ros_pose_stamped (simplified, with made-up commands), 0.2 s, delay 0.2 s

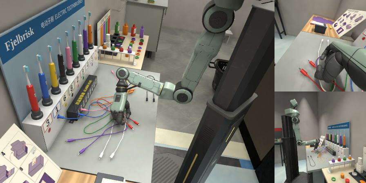R 260 277 34, -33 -14 -93, -40 92 0, 12, tips 22 34 129, 23 78 130, 8 53 89, -13 48 80. Base. Camera -314 815 844, 55 -58 -60, -66 -75 11
pose: {position: {x: 0.2595, y: 0.2773, z: 0.0339}, orientation: {x: 0.199, y: -0.963, z: 0.036, w: 0.179}}
gripper: {position: 0.0121}
thumb: {thumb_x: 0.0223, thumb_y: 0.0343, thumb_z: 0.1287}
index: {index_x: 0.0232, index_y: 0.0782, index_z: 0.1304}
middle: {middle_x: 0.0082, middle_y: 0.0529, middle_z: 0.0890}
ring: {ring_x: -0.0133, ring_y: 0.0482, ring_z: 0.0802}
base: {forward: 0.0000, left: 0.0000, turn_left: 0.000}

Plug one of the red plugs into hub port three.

pose: {position: {x: 0.2447, y: 0.2712, z: 0.0204}, orientation: {x: 0.200, y: -0.966, z: 0.032, w: 0.159}}
gripper: {position: 0.0124}
thumb: {thumb_x: 0.0228, thumb_y: 0.0342, thumb_z: 0.1284}
index: {index_x: 0.0231, index_y: 0.0785, index_z: 0.1303}
middle: {middle_x: 0.0082, middle_y: 0.0527, middle_z: 0.0890}
ring: {ring_x: -0.0133, ring_y: 0.0482, ring_z: 0.0801}
base: {forward: -0.0001, left: 0.0000, turn_left: 0.000}
